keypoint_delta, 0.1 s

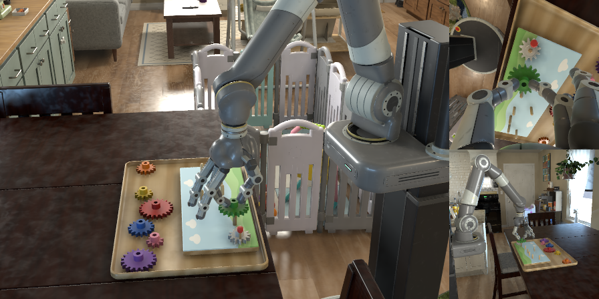R 14 746 1208, -1 100 0, -93 -1 -38, 17, tips 0 -21 175, 30 97 175, 0 18 177, -30 96 176. Base. Camera 845, 0 45 89, 100 1 0

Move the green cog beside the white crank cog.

R501506497490499493517500504t500510497i500498500m500485494r500498500 B500500500
